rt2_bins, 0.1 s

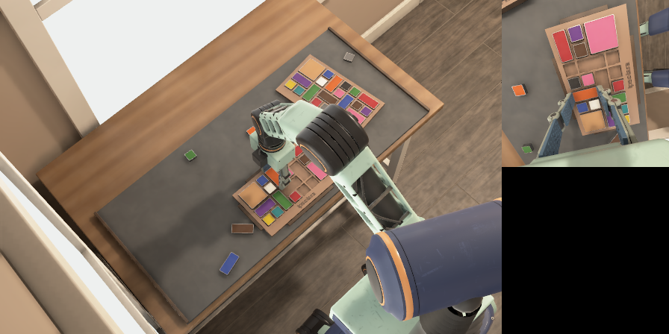R 452 6 41, -1 0 -100, -100 0 1, 53. Base. Camera -90 438 1547, 36 -24 -90, -66 -75 -7

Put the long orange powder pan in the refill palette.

0 128 128 128 128 128 128 129 128 128 128
